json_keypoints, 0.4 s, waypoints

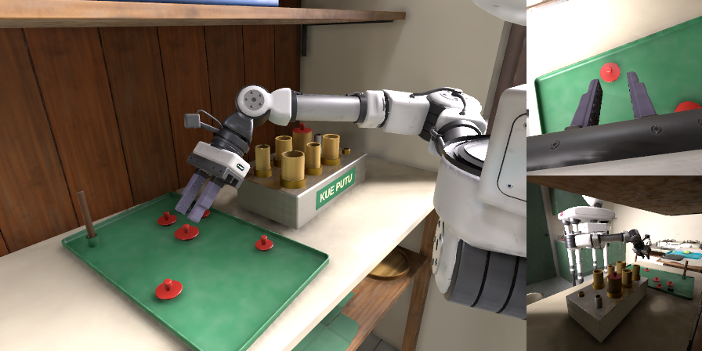R 652 152 135, -9 71 -70, 99 12 0, 32. Base. Camera 154 345 420, 75 -53 -40, -59 -81 -3
{"arm": {"points": [662.7, 67.6, 219.6, 626.4, 149.0, 135.1, 678.4, 155.5, 135.3]}, "base": [0.0, 0.0, 0.000]}

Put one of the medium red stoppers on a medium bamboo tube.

{"arm": {"points": [648.1, 134.7, 181.1, 600.6, 210.7, 97.1, 651.2, 224.3, 97.2]}}
